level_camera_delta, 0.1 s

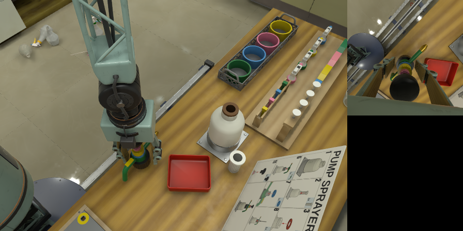R -117 773 369, 0 100 0, 100 0 -4, 78. Base. Camera 1597, -2 83 56, 100 2 0

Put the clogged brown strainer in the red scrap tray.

R500490500
